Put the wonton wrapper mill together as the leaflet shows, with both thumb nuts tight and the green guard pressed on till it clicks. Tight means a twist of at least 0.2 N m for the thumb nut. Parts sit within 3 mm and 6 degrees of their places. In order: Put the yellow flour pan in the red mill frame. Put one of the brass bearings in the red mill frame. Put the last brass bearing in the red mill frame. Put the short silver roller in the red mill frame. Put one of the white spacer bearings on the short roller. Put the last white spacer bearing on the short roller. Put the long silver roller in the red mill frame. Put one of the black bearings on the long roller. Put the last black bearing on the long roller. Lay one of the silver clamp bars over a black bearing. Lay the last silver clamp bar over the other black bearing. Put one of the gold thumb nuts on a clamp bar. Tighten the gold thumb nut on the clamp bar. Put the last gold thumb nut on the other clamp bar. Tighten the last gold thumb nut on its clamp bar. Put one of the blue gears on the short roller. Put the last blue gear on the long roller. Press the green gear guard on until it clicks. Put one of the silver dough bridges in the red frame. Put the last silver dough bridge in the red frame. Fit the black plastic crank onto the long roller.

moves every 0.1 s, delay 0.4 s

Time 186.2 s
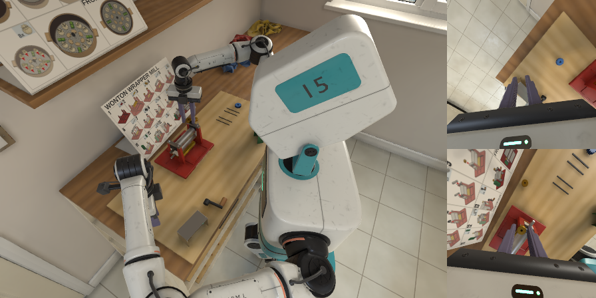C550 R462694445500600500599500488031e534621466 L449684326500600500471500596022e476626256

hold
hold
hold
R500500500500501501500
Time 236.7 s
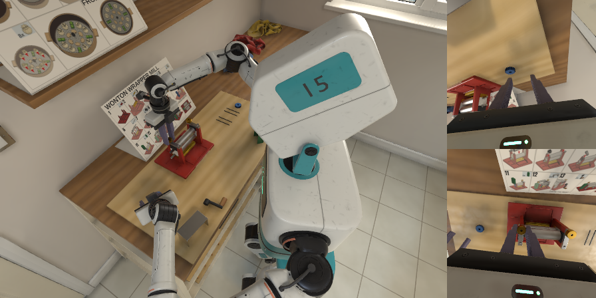C550 R444694416500600500570500572023e511619450 L431710358457570556420500440050e476655247

R500500499499552500500
R500500499499552500500
R500500499500551500500
R500500499500551499500e500493495
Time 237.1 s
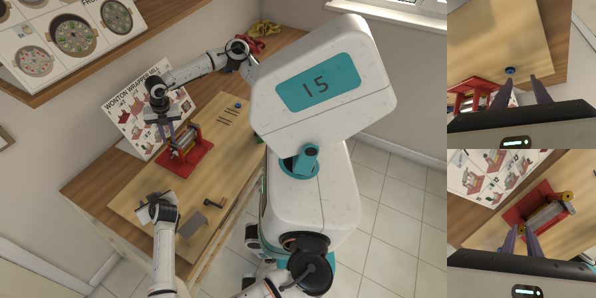C550 R444694416500600500600500501023e511616448 L431710358457570556420500440050e476655247

R500500499500551500500
R500500499500551500500e501494496
R500500499500552500500e500500500
R500500499500552500500
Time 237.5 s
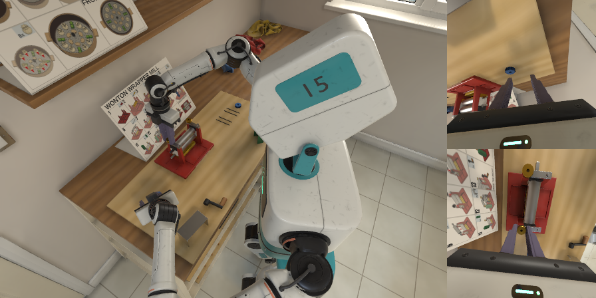C550 R444694416500600500571500429023e512612446 L431710358457570556420500440050e476655247

R500500499500549500500e500500500
R500500499500543500500
R500500499500538500500e500499499
R500500499500537500500e500503502
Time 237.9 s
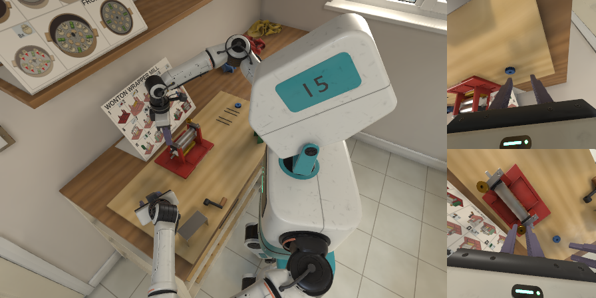C550 R444694416500600500509500400023e512611445 L431710358457571556420500440050e476655247

R500499499499539500500e500503502
R500499499499538500500
R499500500500535500500e500500500
R499500500500531500500e499504503
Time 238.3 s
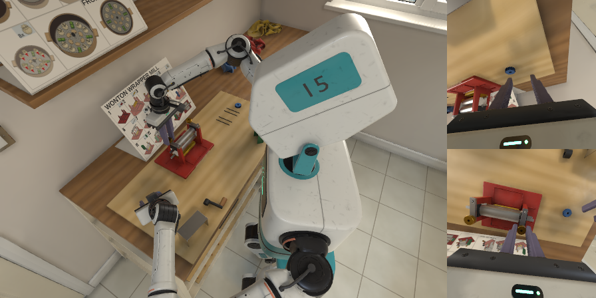C550 R444694416500600500441500419024e512610445 L431710358457570556420500440050e476655247

R499500500500528500500
R500500500500524500500
R500500499500519500500
R500500500500514500500e500501501
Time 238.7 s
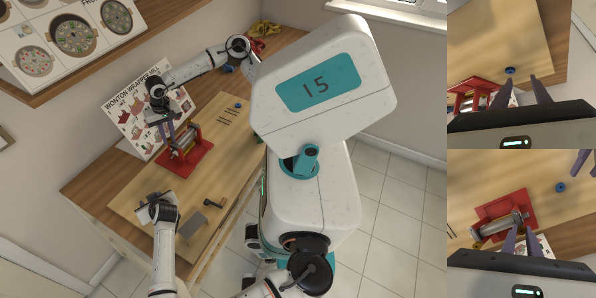C550 R444694416500600500408500460023e512611445 L431710358457570556420500440050e476655247

R500500500500509500500
R500500500500505500500e500505504
Re499506504
hold
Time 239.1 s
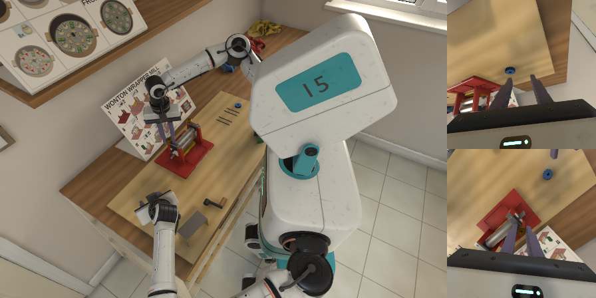C550 R444694416500600500401500488024e512610445 L431710358457570556420500440050e476655247

hold
R500500500500507500500
R500500500500515500500
R500500500500523500500
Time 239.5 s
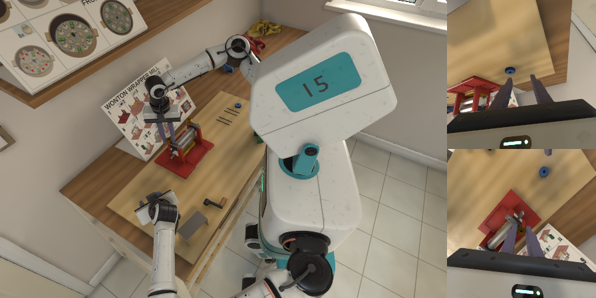C550 R444694416500600500400500492024e512612446 L431710358457570556420500440050e476655247

R500500501500530500500
R500500501500531500500e501497498
R500500500500527500500
R500500500500523500500
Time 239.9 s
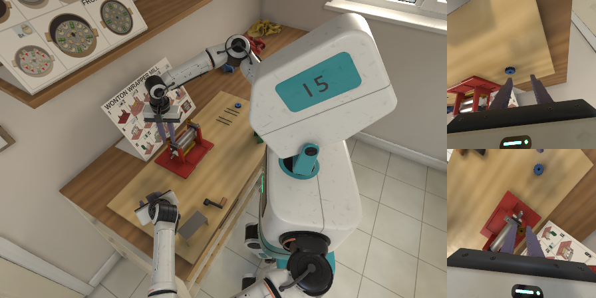C550 R444694416500600500401500513024e512610445 L431710358457570556420500440050e476655247

R500500500500520500500e500499499
R501500500500515500500
R501500500499510499500
R501500500500505499500
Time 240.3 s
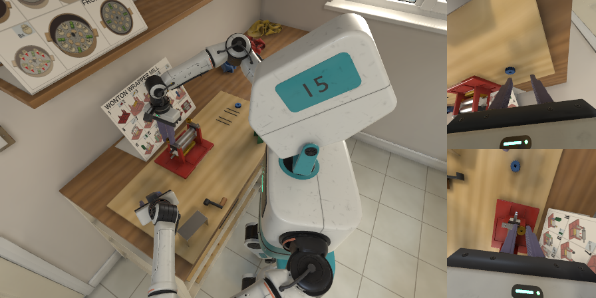C550 R444694416500600500414500552024e512608444 L431710358457570556420500440050e476655247

R500499500500502500500
hold
R500499500500501500500
hold
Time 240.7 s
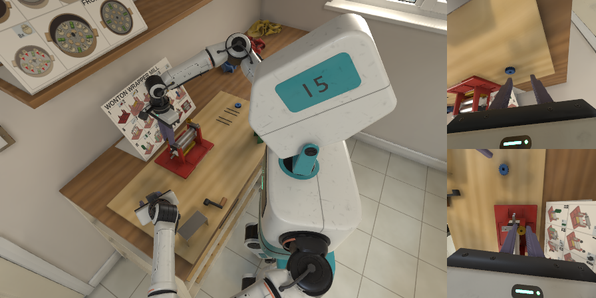C550 R444694416500600500424500565024e512608443 L431710358457570556420500440050e476655247

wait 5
R500499500500500500515
R500499500500500500510
hold
R501499500
hold
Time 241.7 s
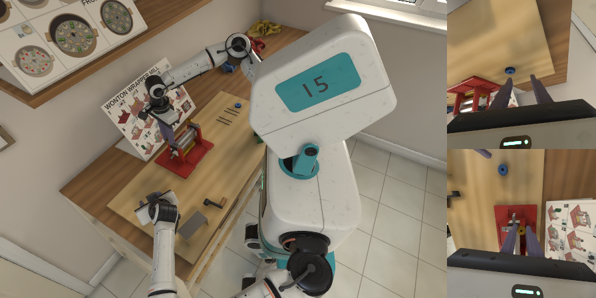C550 R444694416500600500424500565024e512608443 L431710358457570556420500440050e476655247

R500500500
hold
hold
hold
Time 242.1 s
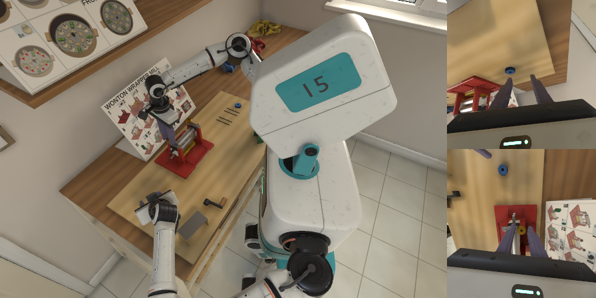C550 R444693416500600500424500565034e512608443 L431710358457570556420500440050e476655247

hold
hold
hold
R500501500
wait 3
R500493500 L501502506
R502487500e504498502 L502505514
R508487503e509497507 L503508521500500499500
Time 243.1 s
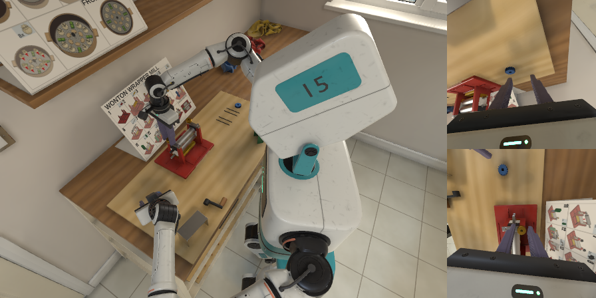C550 R444694416500600500424500565034e512608443 L431710358457570556420500440050e476655247

R517491507 L503509526
R528495513 L502508522500499500500
R538498521 L502505515
R542498530e542505532 L502502508
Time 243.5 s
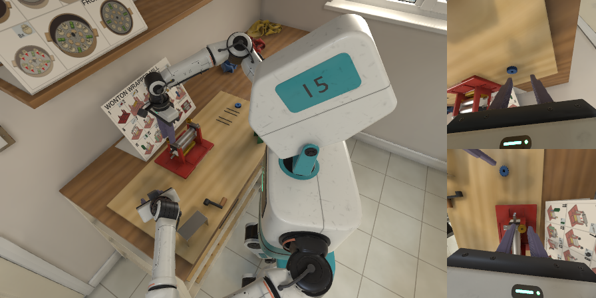C550 R446690416500600500424500565034e514607445 L432712363458571556420500440050e474657252

R539497539e544512532 L501501504
R527492548e537514525 L500501502
R515487552e527514518 L500501501
R511487547e520512513
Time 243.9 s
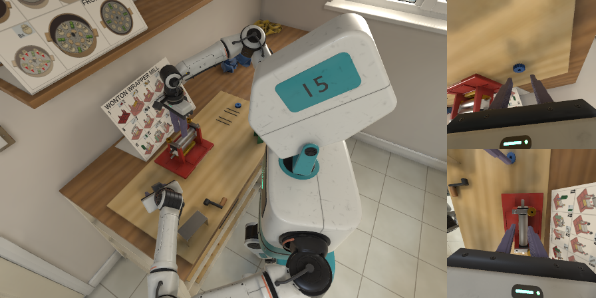C550 R461688425499600500424500565034e529607456 L433715371457571556421500439050e472659259

R511491537
R510497525
R509502515
R506504508
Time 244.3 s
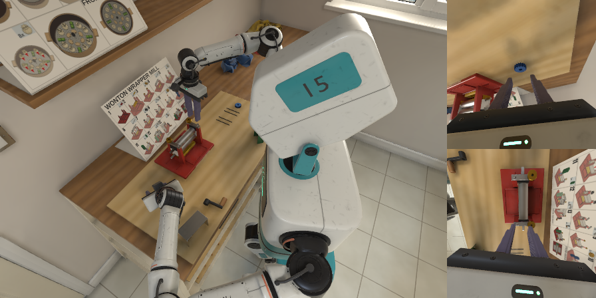C550 R470683446499600499424500565034e543613465 L433715371457571556421500439050e472659259

R502504503501500500500
hold
hold
R500500500
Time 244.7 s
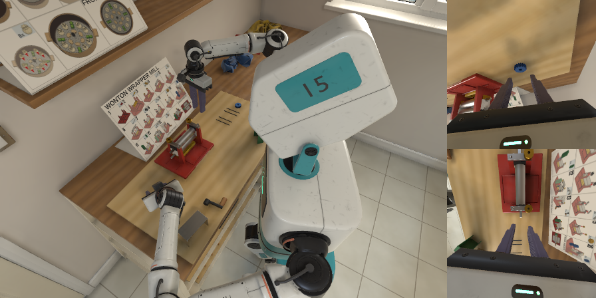C550 R474683454500600499424500565034e548616468 L433715371457571556421500439050e472659259

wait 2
L499504500
L499508501500501500500
L499512501
L499514500
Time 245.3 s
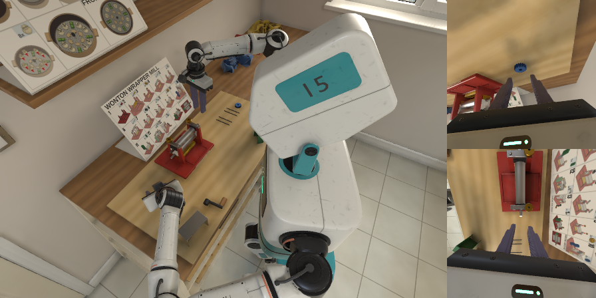C550 R474684454500600500424500565034e548616468 L433715371457571556421500439050e472659259

L500512500
L500508500
L500505500
L500503500
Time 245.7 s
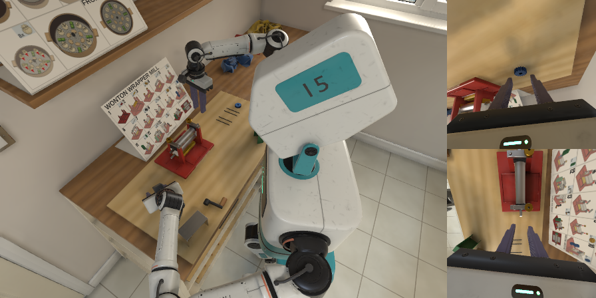C550 R474684454500600500424500565034e548616468 L432720371458571556420500440050e472662260

L500502500
hold
hold
L500501500500500500473
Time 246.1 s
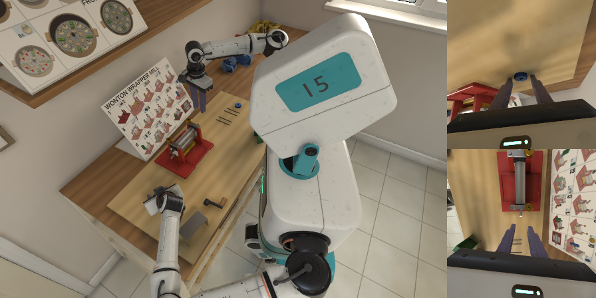C550 R474684454500600500424500565034e548616468 L432722372458571556420500440050e473664260

hold
hold
hold
hold
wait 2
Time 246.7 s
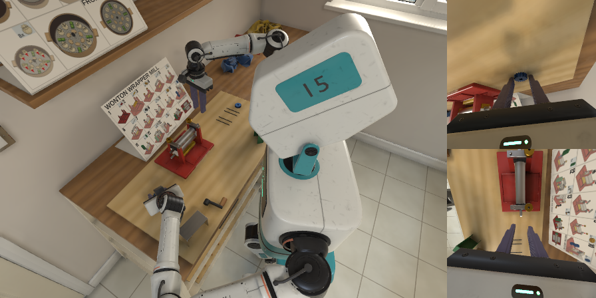C550 R474684454500600500424500565034e548616468 L432723371457571557420500440031e473664260

L500501500500500500490
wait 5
L501493500500499499500e498491501
L501485501502498496500e498488499
L501477504507493489500
L502474506511487480500
L503475509513484475500
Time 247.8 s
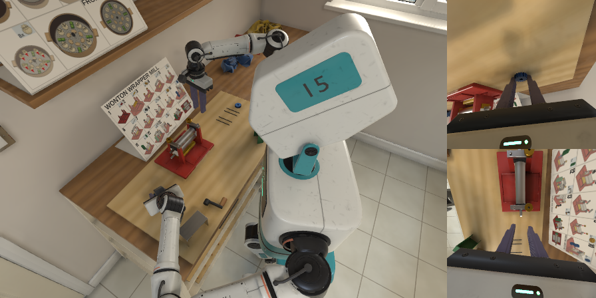C550 R474684454500600500424500565034e548616468 L433722371457571556421501439030e472663260

L504478512513483474500
L504482514512483473500
L504484515511483472500
L505487516510482472500
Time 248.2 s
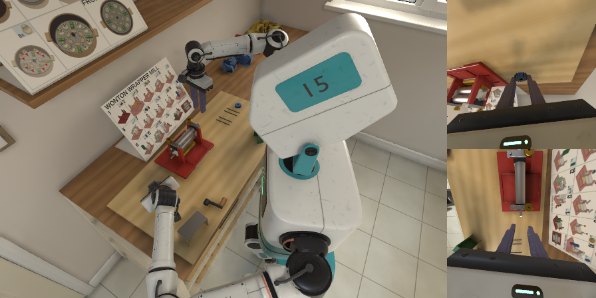C550 R474684454500600500424500565034e548616468 L434712373465572560433525430030e472660259

L506488517509482471500e498501513
L505489517508483471500
L505490518506483471500
L506492519504483470500
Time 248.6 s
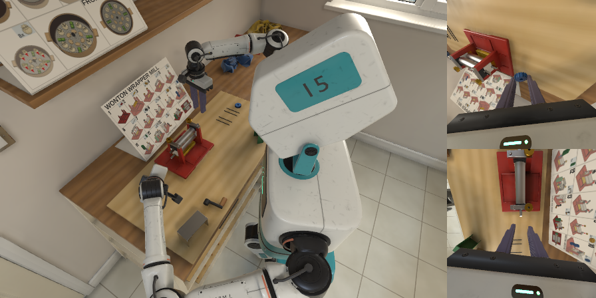C550 R474684454500600500424500565034e548616468 L435704380480573565472560425030e471661263

L505493520503483470500
L506495522503483470500
L506497523502484471500
L506501522500486474500
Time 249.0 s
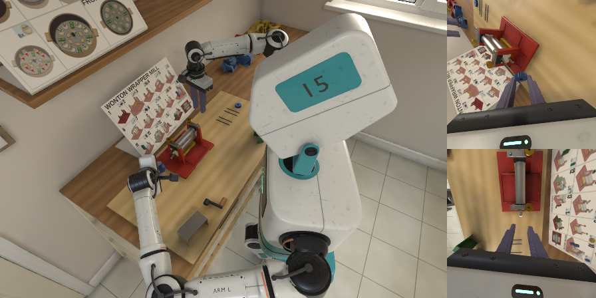C550 R474684454500600500424500565034e548616468 L438699389497571570529568432030e470662273

L505505520499488479500
L503509513499492486500
L501511505500496492500
L500509501
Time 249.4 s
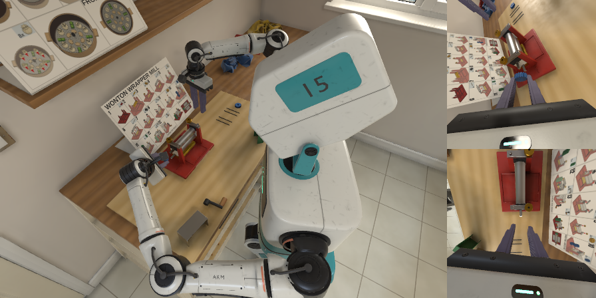C550 R474684454500600500424500565034e548616468 L441698399511568573570546446030e471663285

L500506500
L500503500499500500500
L500501500
hold
